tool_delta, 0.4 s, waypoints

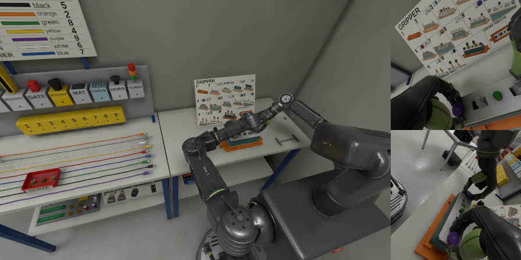R 422 720 708, 1 100 1, -96 1 -30, 22, tips 16 28 125, 23 65 126, 6 65 126, -10 40 66, -21 39 59. L 257 720 662, 3 100 -1, 46 -2 -89, 23, tips 15 -25 125, 24 -63 126, 7 -64 125, -10 -40 66, -21 -39 59. Base. Camera 815, 5 72 69, 100 -7 0

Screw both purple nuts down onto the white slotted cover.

R499501501500500523483t500513497i500496499m500495498r500500497l501500497 L499501500500499522484t501495499i499505499m500504499r500500500l500500500
